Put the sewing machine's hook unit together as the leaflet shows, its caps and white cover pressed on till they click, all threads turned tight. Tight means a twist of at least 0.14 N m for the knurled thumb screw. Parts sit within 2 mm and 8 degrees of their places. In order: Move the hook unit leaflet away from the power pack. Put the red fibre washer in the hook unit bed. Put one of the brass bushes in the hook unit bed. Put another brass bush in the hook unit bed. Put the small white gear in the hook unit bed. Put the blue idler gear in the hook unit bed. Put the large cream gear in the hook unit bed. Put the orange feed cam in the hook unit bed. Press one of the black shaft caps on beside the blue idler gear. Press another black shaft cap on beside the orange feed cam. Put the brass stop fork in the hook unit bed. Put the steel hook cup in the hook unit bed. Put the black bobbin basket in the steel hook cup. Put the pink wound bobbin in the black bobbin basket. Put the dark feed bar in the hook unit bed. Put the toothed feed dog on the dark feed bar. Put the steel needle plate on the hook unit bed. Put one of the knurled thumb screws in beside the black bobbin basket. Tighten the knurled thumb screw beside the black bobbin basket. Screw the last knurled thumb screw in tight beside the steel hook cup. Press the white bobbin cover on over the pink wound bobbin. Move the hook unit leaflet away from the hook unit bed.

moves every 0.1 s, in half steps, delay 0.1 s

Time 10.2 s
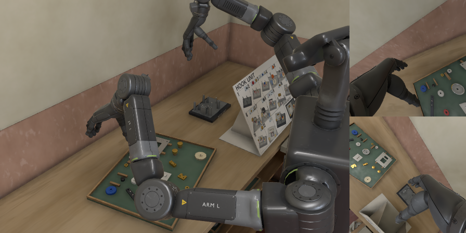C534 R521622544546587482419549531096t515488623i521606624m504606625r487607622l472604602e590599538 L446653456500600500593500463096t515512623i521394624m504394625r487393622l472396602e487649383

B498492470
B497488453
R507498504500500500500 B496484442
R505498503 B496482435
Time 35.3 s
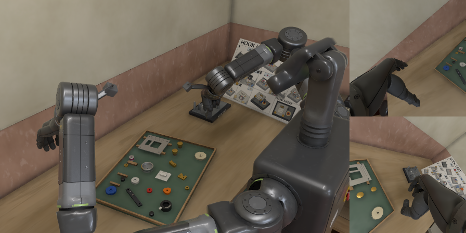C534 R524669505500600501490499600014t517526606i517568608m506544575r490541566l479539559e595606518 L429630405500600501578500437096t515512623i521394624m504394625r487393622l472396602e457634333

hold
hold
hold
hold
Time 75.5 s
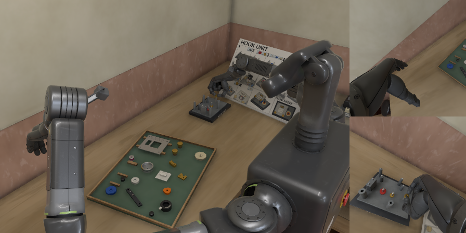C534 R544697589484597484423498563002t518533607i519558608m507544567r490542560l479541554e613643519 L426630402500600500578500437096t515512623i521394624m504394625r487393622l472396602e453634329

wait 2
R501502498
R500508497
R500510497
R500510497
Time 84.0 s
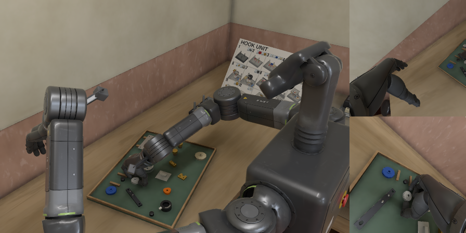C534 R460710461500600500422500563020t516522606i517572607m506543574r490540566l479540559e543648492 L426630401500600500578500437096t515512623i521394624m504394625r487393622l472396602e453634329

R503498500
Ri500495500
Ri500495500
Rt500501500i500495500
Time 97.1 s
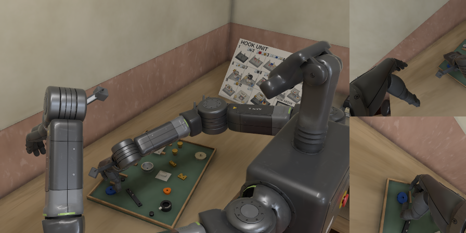C534 R440702449500600500435500576026t516519607i516576607m507543574r490540566l479539560e527645468 L426630401500600500578500437096t515512623i521394624m504394625r487393622l472396602e453634329

R503510500
R503520500
R503528500
R502524501
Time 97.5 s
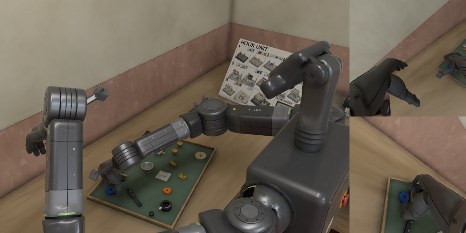C534 R440706449500600500434500576026t516519607i516576607m507543574r490540566l479539560e527647468 L426630401500600500578500437096t515512623i521394624m504394625r487393622l472396602e453634329

R502520501e501522493
R503516500e501522493
Re501516493
hold
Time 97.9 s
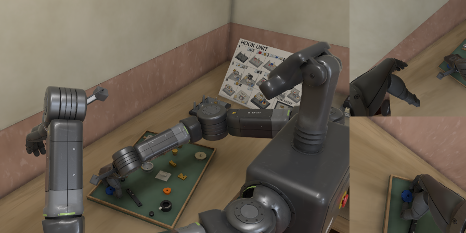C534 R440710449500600500435500576026t516519607i516576607m507543574r490540566l479539560e527651467 L426630401500600500578500437096t515512623i521394624m504394625r487393622l472396602e453634329

R504498501
hold
Rt500503500i500498500
Rt500505500i500495500
hold
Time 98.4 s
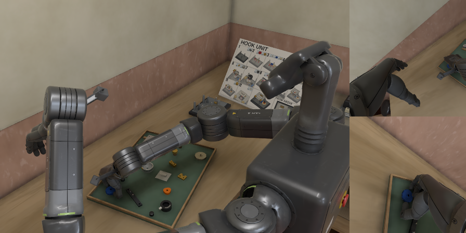C534 R440710449500600500435500576022t516521607i516574607m507543574r490540566l479539560e527651467 L426630401500600500578500437096t515512623i521394624m504394625r487393622l472396602e453634329

Ri500495501
Ri500495501
Ri501495500
Rt500499499i500499499
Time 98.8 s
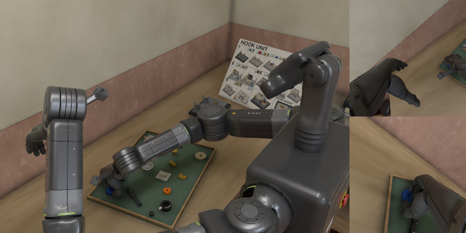C534 R440710449500600500435500576018t516523607i517568608m507543574r490540566l479539560e527651467 L426630401500600500578500437096t515512623i521394624m504394625r487393622l472396602e453634329

Rt500502499i500498498m500500499r500500499l500500499
Rt501504498i501497498m500500497r500500497l500500497
Rt501504499
Rt501504499i501495499m500500497r500500497l501500497
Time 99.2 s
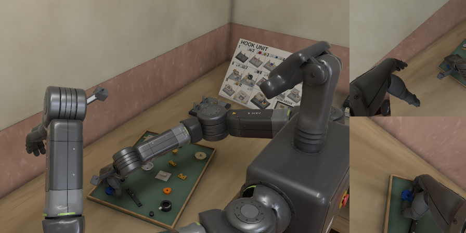C534 R440710449500600500435500576017t517524606i517569607m507543571r490540563l479540557e527651467 L426630401500600500578500437096t515512623i521394624m504394625r487393622l472396602e453634329

Rt500504499m500500497r500500497
Rm500500497l501500498
Rm500500497r500500497l500500498
R503488500
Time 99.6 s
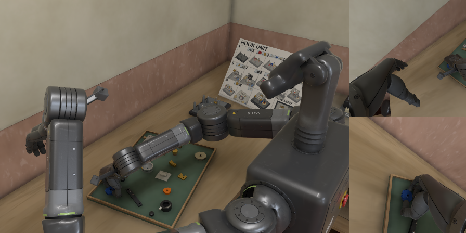C534 R440709449500600500435500576016t517524606i517569608m507543568r490540560l479540555e527651467 L426630401500600500578500437096t515512623i521394624m504394625r487393622l472396602e453634329

R503468500m500500497r500501497l500500498
R508444506
R516428518
R532432539500504500500m500501498r499501499l500501499
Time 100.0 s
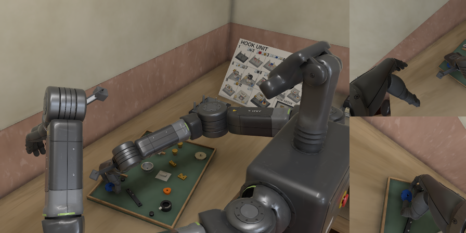C534 R441701450500600500435500576016t517524607i517569608m507543565r490541557l479540553e528647470 L426630401500600500578500437096t515512623i521394624m504394625r487393622l472396602e453634329

R550456562500510500500e529476565
R562480582500514500500e542486578
R571490594500516500500m500501499r500501499l500501499
R572492595498514499500
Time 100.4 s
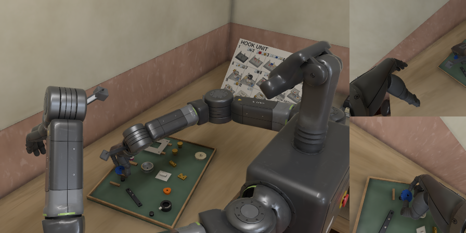C534 R452695464499600500441499581017t517524607i517569608m507545563r490541557l478541552e536644485 L426630401500600500578500437096t515512623i521394624m504394625r487393622l472396602e453634329

R575490595500514497500
R574492593501514498500e565494569
R574492596500516500500e566490564
R572492595500514500500
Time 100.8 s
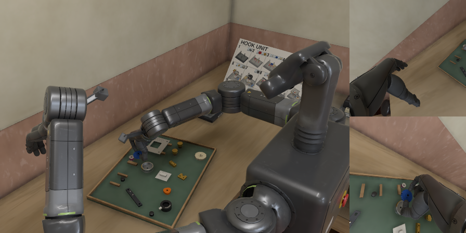C534 R466694483500600500449499586017t517524607i517569608m507545563r490542556l478542551e549643500 L426630401500600500578500437096t515512623i521394624m504394625r487393622l472396602e453634329

R572492595498514499500
R572492595500514500500
R574494593500516500500e577496545
R575494595501516498500e578492540
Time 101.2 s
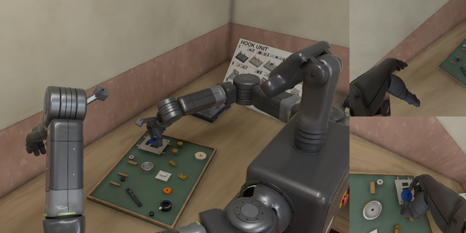C534 R480693502499600500458500591017t517524607i517569608m507545563r490542556l478542551e564643510 L426630401500600500578500437096t515512623i521394624m504394625r487393622l472396602e453634329

R574492593501514498500e575490535
R572492595500514500500e576492531
R572492595500514500500
R572490595500514500500
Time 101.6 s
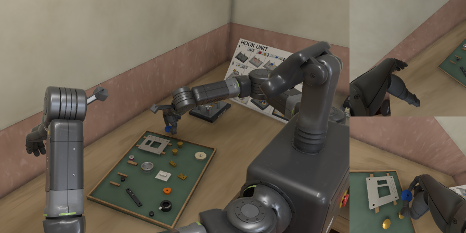C534 R492692518500600500466500594017t517524607i517569608m507545563r490542556l478542551e576641515 L426630401500600500578500437096t515512623i521394624m504394625r487393622l472396602e453635329

R572492592498514499500
R572492595500514500500e567492513
R574494596500516500500e566488510
R572492595500514500500
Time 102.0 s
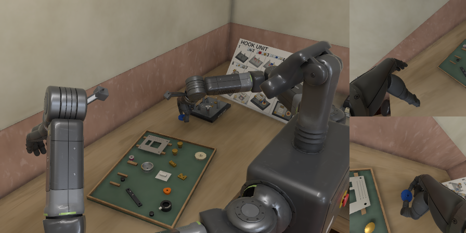C534 R507691539500600500476500597017t517524607i517569608m507545563r490542556l478542551e593640519 L426630401500600500578500437096t515512623i521394624m504394625r487393622l472396602e453634329

R574492593500514500500
R572490592503514500500
R574492593503516500500
R571492594500516500500
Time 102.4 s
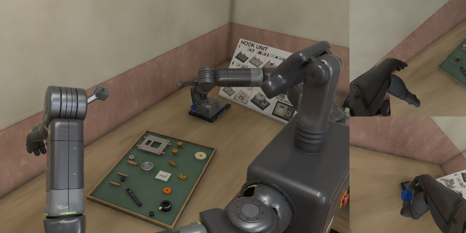C534 R521689557500600500485500599017t517524607i517569608m507545563r490542556l478542551e604639520 L426630402500600500578500437096t515512623i521394624m504394625r487393622l472396602e453634329

R572492595500514500500e538492498
R569494587500514500500e527490499
R562496579502514501500
R549512563502512501500
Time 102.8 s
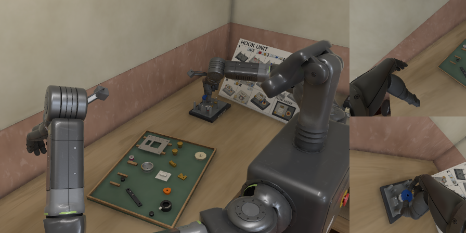C534 R534689575500600500495500600017t517524607i517569608m507545563r490542556l478542551e609638519 L426630402500600500578500437096t515512623i521394624m504394625r487393622l472396602e453634329

R534534543
R521548525
R510548510
R503534503
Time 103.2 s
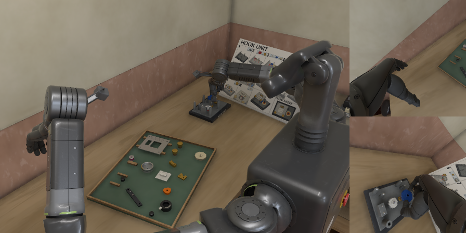C534 R539697581500600500498500600017t517524607i517569608m507545563r490542556l478542551e610641519 L426630402500600500578500437096t515512623i521394624m504394625r487393622l472396602e453634329

R500516497
hold
hold
hold
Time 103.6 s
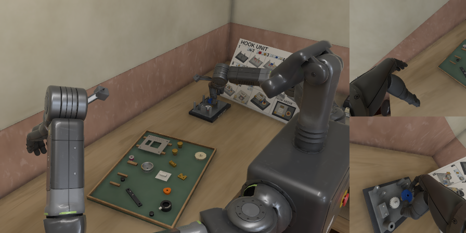C534 R539699581500600500498500600017t517524607i517569608m507545563r490542556l478542551e610642519 L426630402500600500578500437096t515512623i521394624m504394625r487393622l472396602e453634329

hold
hold
R500496497
R498496496
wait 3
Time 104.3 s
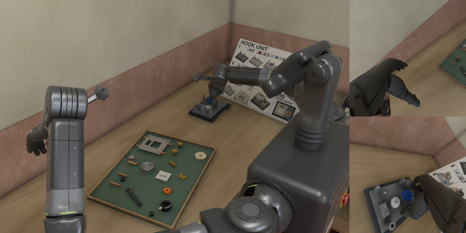C534 R539699581500600500498500600017t517524607i517569608m507545563r490542556l478542551e610642519 L426630402500600500578500437096t515512623i521394624m504394625r487393622l472396602e453634329

R501498498
R504502498497500503500
R504506498498500506500
R504506498498500506500
R501506498
R501508498
